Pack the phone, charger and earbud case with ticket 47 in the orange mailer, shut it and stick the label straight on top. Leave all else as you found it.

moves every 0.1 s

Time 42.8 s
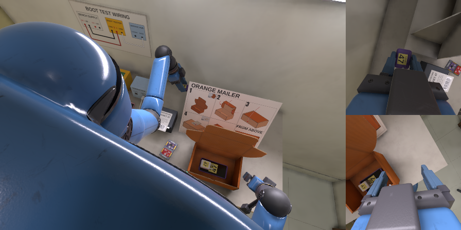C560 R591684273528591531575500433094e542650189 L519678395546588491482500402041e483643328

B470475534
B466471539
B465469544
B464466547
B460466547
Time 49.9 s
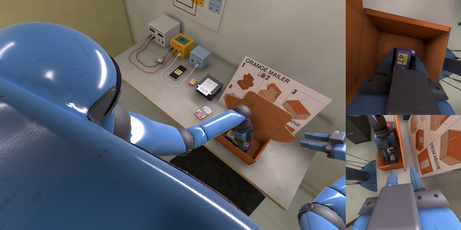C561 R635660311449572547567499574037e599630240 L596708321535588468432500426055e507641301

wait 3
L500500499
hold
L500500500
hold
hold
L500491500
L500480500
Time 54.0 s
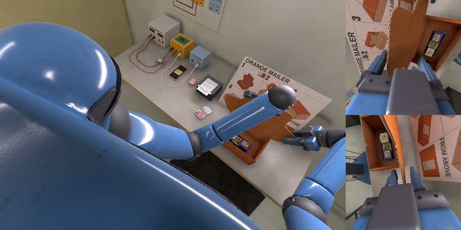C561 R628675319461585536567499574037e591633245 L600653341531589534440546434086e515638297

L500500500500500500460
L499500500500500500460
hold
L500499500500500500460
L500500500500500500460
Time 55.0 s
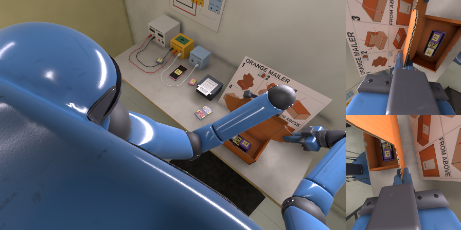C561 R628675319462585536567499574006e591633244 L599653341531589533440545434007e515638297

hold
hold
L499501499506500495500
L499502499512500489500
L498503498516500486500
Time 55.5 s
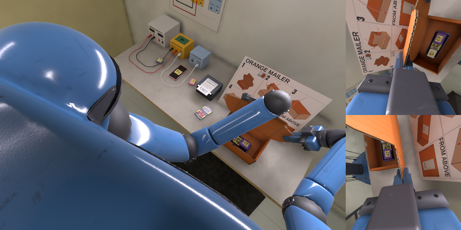C561 R628675319461585536567499574006e591633244 L599654341537583541444555438007e510641294

L498503498518500484500
L498504498518500483500
L498504499519500483500
L498504499519499483500
L498504500518499484500
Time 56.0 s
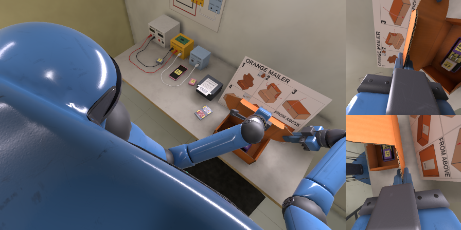C561 R628675319462585536567499574006e591633245 L598655340557554562464584460007e489650284

L499504500518499484500
L499504500518499484500
L499504500517499485500
L499504500516499486500
L500504500515499487500
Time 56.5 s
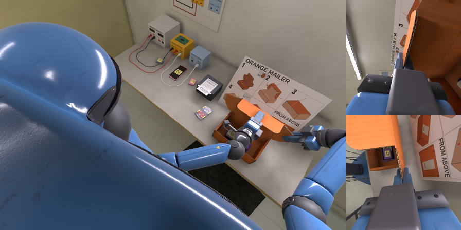C561 R628675319462585536567499574006e591633245 L598657339568507573495600494007e479652281

L500503501514499487500
L500503501514499488500
L500503501513499488500
L500502501511499490500
L500501500506499495500
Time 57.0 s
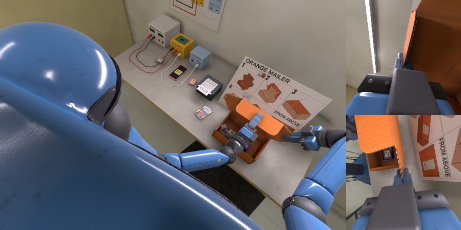C561 R628675319462585536567499574006e591633244 L598659339566474571518597519007e484651282

hold
hold
L499499501495498505509
L499497501489498510500
L499496501486499512500
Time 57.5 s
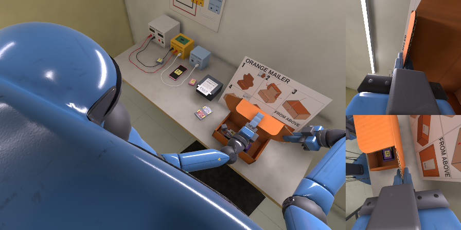C561 R628675319461585536568499574006e591633245 L598659339567484573511599512007e482651282

L499496501486499512519
L499496502487499512500
R500500499 L499496502487499513500
L499496502485498514530
L499495502482498516500
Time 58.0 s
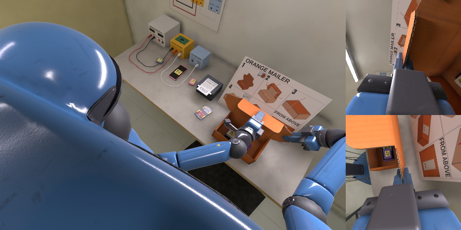C561 R628675319461585536567499574006e591633245 L598657340566522572485598484015e481652282

L498491498481500517500
L494485491483500515500
L488479484486500513500
L482474479489501510500
L475472482489501507504
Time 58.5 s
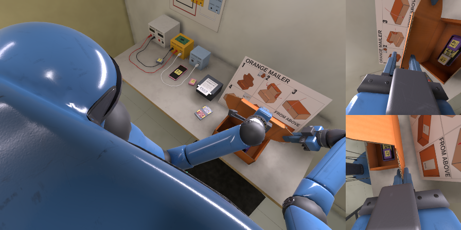C561 R628675319461585536567499574006e591633244 L592648334555558560461582457037e490650284

L465476495486502506500
L459482509481504505500
L456489520478505504500
L458496527476506504500
L467506534474507504500
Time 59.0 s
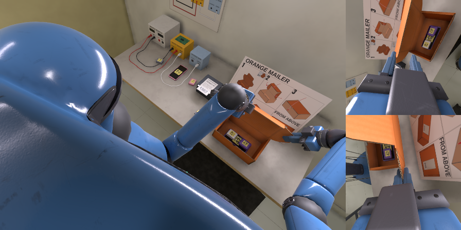C561 R628675319461585536567499574006e591633245 L571640339553579530449558436041e491649292

L479514540474507504500
L490522543475506504500
L498526542476506503500
L502527540478506503500
L503527537480505503500
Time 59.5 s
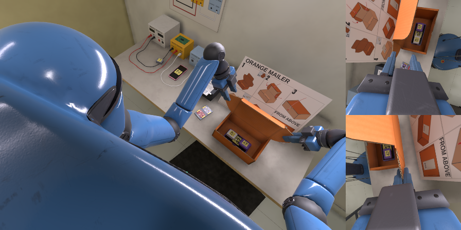C561 R628675319461585536567499574006e591633244 L566652361548586482437520425041e496640315

L506529530483504503500
L509531523485504502500
L512533510491502502500
L515534495498500503500
L515529488503500504500
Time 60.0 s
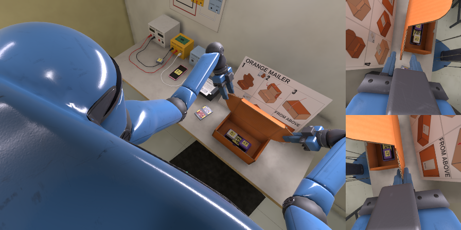C561 R628675319461585536567499574006e591633244 L571669370543581460432500427041e502631327

L511521489505500504460
L505511494504499503500
L501504498
hold
hold
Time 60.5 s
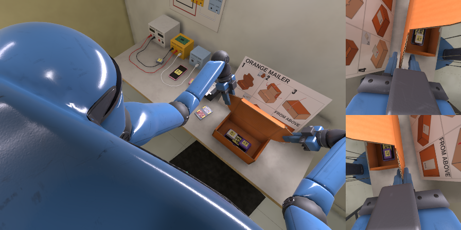C561 R628675319461585536567499574006e591633244 L574675367539585464432500426026e503632325

hold
hold
hold
hold
hold
R498499498500508500500 L499499497500493500500
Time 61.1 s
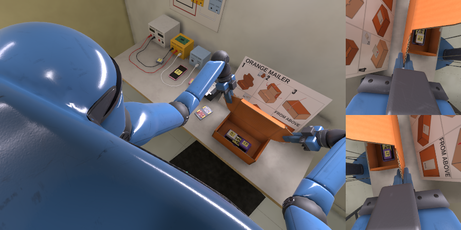C561 R628675319462585537568499573006e591633244 L574675367540585465434500425007e503632324

R496499497500516500500 L498499495500484500500
R494500496500522500500 L497499493500478500500
R492500496500526500500 L497500492500475500500
R491500496500527500500 L497500491500473500500
R490500497500528500500 L498500490500472500500
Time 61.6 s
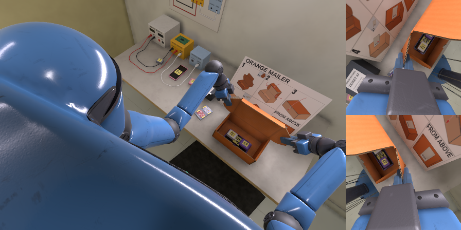C561 R624675317482585550594499535006e580643235 L573675364552584486473501404007e495642312

R490500499500528500500 L499500490500472500500
R490500499500527500500 L500500490499472500500
R490500500500527500500 L501500490499473501500
R490500501500527500500 L502500490500473501500
R490500502500527500500 L502500490500472500500
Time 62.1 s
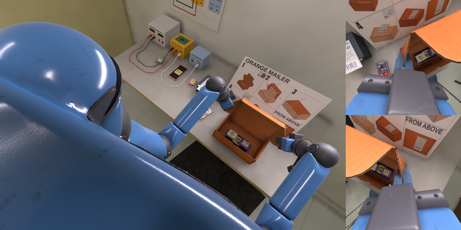C561 R620675316507584553599500487006e566649227 L573675359552584512521500402007e488648298

R490500503500527500500 L503500491500473500500
R491500503500527500500 L504500491500473500500
R490501503502526499500 L504501490501473498500
R489504501507524496500 L502503489504476494500
R488506498511521493500 L499506488508479490500
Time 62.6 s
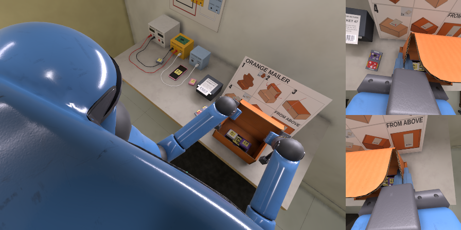C561 R614676317539579547578499437006e557651222 L574676353543579543570500428007e484650289

R488509494515515489500 L495509488512486486500
R489512492517508486500 L493511489515493484500
R491512492516503486500 L492512490515497485500
R493511492514500488500 L493511492514499487500
R495512494514500488500 L494512494513500487500
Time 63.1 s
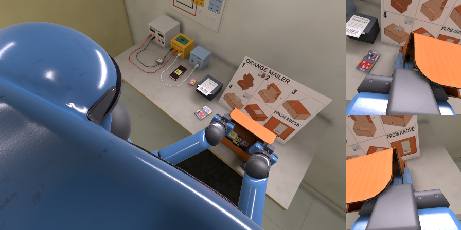C561 R609681314561550562570502429006e548652203 L571681348556550566577498436007e467652278

R496513495514500488500 L495512496513500487500
R496512495512500489500 L495512496512500489500
R497511495511500490500 L496511496510500490500
R498510496510500491500 L497510497510499491500
R498510496510501492500 L497510497509499491500
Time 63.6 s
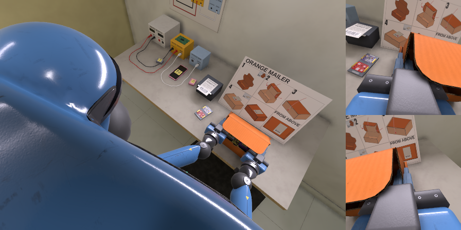C561 R607687311568522570571503430006e546652196 L569687346563522574576497435007e460652276

R498508498509500493516 L498508498508500492500
R498505499505500496500 L499504499505500495500
L500501499
hold
hold
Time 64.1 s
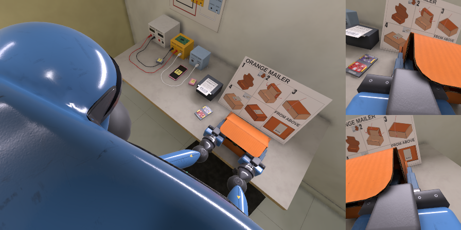C561 R606689311569514571571504430022e547652197 L569689345565514575576496435007e461652276

R500499500500500500500
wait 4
R501500500
hold
hold
R499500499
R495499493498500501500
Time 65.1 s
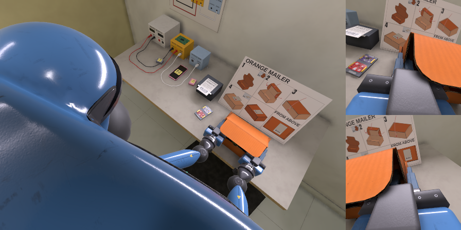C561 R607689311569514571571504430022e547652197 L569689345565514575576496435007e461652276

R491497486495500503500
R488494478492501506500
R486491473489502508500
R490490473487501510500
R496489476486501512500
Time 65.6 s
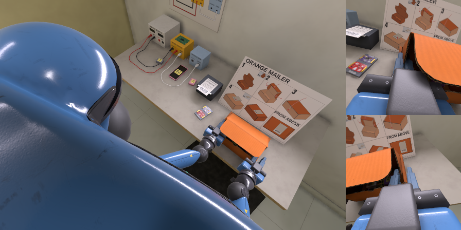C561 R601686299567534566570501429022e544649184 L569689346565514575576496435007e461652276

R499487479486500513503
R500485483484497514500
R500482487483494514509
R498479492482488513500
R496476499482483512507
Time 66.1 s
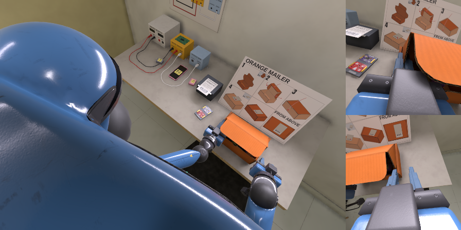C561 R600676290548568555577498436031e540649185 L569689346565514575576496435007e461652276

R494475506484478509500
R493476511485475507506
R491479514485475504500
R488483517486475501505
R485488521486475497500
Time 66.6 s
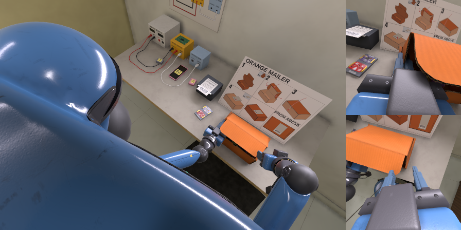C561 R594664296516587547597494478049e550652208 L569689345565514575576496435007e460652276

R483492524487475494505
R481496527488475491500
R480500528489475489505
R479501529490475488500
R479501529490475488505
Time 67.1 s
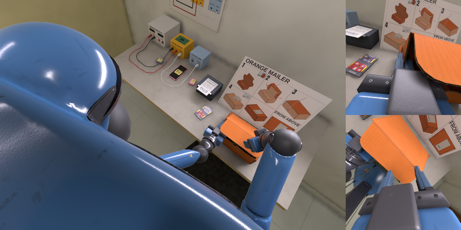C561 R584663311513593533593476529059e556650227 L569689345565514575576496435007e461652276

R479502529490476488500
R480504528490476489500
R482507526490478492500
R486511522490482495500
R493514513491490501500
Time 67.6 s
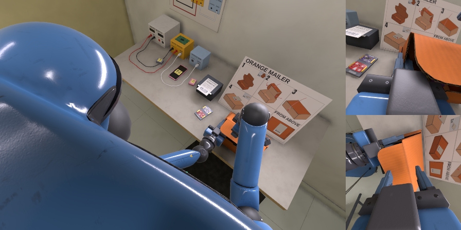C561 R574665325518596522569471567064e554645242 L569689345565514575576496435007e461652276

R499514504493497504500 L500500500500500500516
R501508500497500503500
hold
hold
R500500500
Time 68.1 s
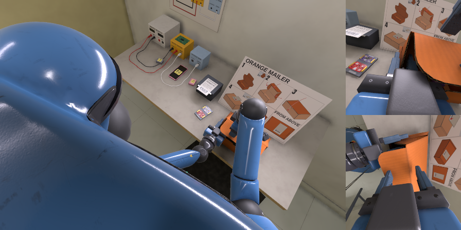C561 R573670327514598515565479573064e555644245 L569689345565514575576496435023e461652276

hold
hold
hold
L494498494499500502500
L487496488497499504500
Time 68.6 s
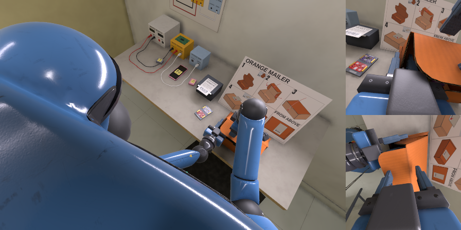C561 R573670327514598515566479573064e555644245 L568689344564515575576497435023e459652276

L478494485493499508500
L473491482491499511500
L472490484489498512500
L475489493486498512500
L478488499484499513500
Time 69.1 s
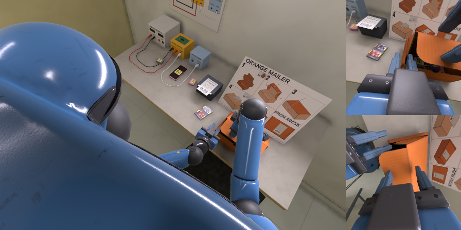C561 R573670327514598515565479573064e555644245 L554684337557541571578499438023e445649272

L483485505485501514500
L488481511485505514500
L496477517487511513478
L509474524493519510500
L520474529498524506500
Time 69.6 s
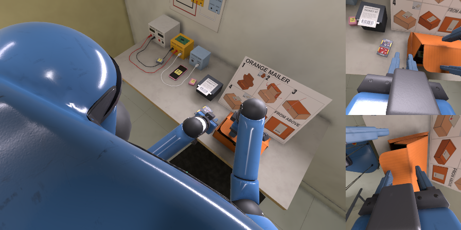C561 R573670327514598515566479573064e555644245 L550673344553569549566502425020e456651270

L525476530499527505500
L526482528499528505500
L529491523500527504500
L531501517500527504500
L534512510499527505500
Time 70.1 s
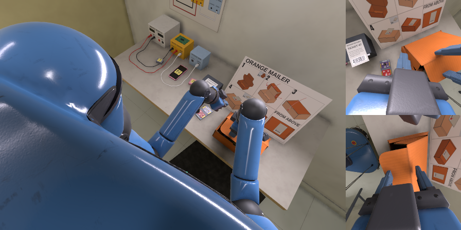C561 R573670327514598515566479573064e555644245 L566666358565574517520504402000e479651291

L536521506499527505500
L538528503499527504500
L537532501499526504500
L535532500500524504500
L532530500500523504500
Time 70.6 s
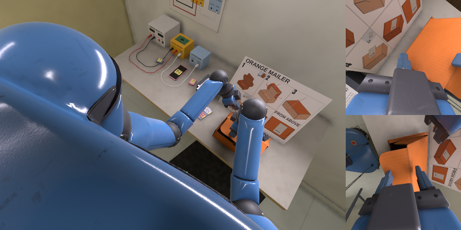C561 R573670327514598515566479573064e555644245 L586681360558580483470502405000e498642311

L528531496500519504500
L525535490500515503500
L518532487501510502500
L509523488501504501500
L502514492
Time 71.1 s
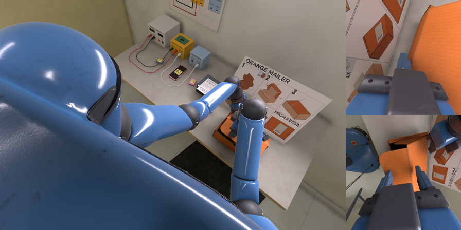C561 R573670327514598515566479573064e554644245 L597697355548582469447499415000e512630320

hold
L500501499
hold
hold
R503502503
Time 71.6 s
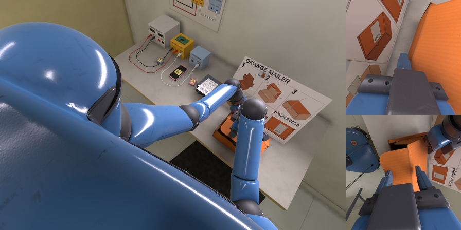C561 R573670327514598515566479573064e555644245 L598699354548582469447500415000e513630320

R506507507
R508512510499500501500
R509517510498500502500
R508520508500500501500
R507521506502500498500
